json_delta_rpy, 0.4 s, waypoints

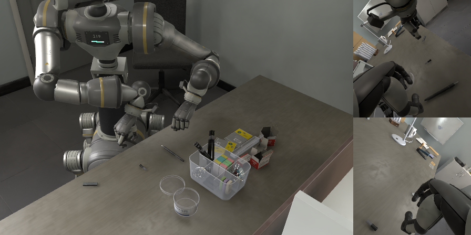R 488 138 872, 5 6 -100, 78 -62 0, 14, tips 14 20 91, 14 56 92, 6 36 62, -8 34 56, -18 32 50. L 398 325 882, 0 0 -100, -79 61 0, 13, tips 14 -20 90, 15 -55 91, 5 -36 62, -8 -34 55, -18 -33 50. Camera 1443 305 1696, -81 0 -59, -1 100 2

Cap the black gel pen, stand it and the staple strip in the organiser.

{"right": {"position": {"x": -28.2, "y": 27.4, "z": -76.6}, "rotation": {"roll": 0.5, "pitch": -0.5, "yaw": -7.3}, "grip": 0.13, "thumb": {"thumb_x": 0.5, "thumb_y": 3.7, "thumb_z": -0.6}, "index": {"index_x": 0.3, "index_y": -0.5, "index_z": -0.5}, "middle": {"middle_x": -0.1, "middle_y": 0.0, "middle_z": -0.4}, "ring": {"ring_x": 0.0, "ring_y": -0.1, "ring_z": -0.4}, "little": {"little_x": -0.2, "little_y": 0.0, "little_z": 0.0}}, "left": {"position": {"x": -9.6, "y": -35.3, "z": -86.6}, "rotation": {"roll": 0.1, "pitch": -0.4, "yaw": -7.8}, "grip": 0.13, "thumb": {"thumb_x": 0.0, "thumb_y": -3.1, "thumb_z": 0.2}, "index": {"index_x": -0.3, "index_y": -1.0, "index_z": 1.2}, "middle": {"middle_x": 0.0, "middle_y": -0.2, "middle_z": 0.8}, "ring": {"ring_x": 0.0, "ring_y": 1.0, "ring_z": 0.3}, "little": {"little_x": -0.2, "little_y": -0.3, "little_z": 1.1}}}
